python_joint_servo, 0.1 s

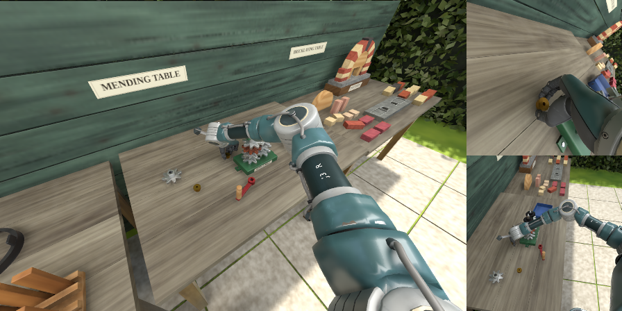R joints 93 27 -124 63 67 -62 100, 711 -243 16, 0 0 -100, 66 -75 0, 25, tips 15 26 124, 24 65 125, 6 67 125, -11 42 56, -22 42 51. Torso joints 628. Base. Head -23 42. Camera 131 -35 575, 68 -28 -68, -39 -92 0
arm.servo_j([1.625, 0.464, -2.168, 1.099, 1.164, -1.091, 1.737])
arm.gripper.move(0.025)
arm.move_thumb(0.015, 0.026, 0.124)
arm.move_index(0.024, 0.065, 0.125)
arm.move_middle(0.006, 0.067, 0.125)
arm.move_ring(-0.011, 0.042, 0.056)
arm.move_little(-0.022, 0.042, 0.051)
torso.move(0.628)
base.move(0.000, 0.000, 0.000)
head.move(-0.395, 0.740)

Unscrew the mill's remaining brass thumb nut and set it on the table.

arm.servo_j([1.629, 0.466, -2.166, 1.102, 1.166, -1.094, 1.735])
arm.gripper.move(0.029)
arm.move_thumb(0.015, 0.024, 0.124)
arm.move_index(0.024, 0.068, 0.125)
arm.move_middle(0.006, 0.069, 0.125)
arm.move_ring(-0.010, 0.042, 0.056)
arm.move_little(-0.022, 0.041, 0.051)
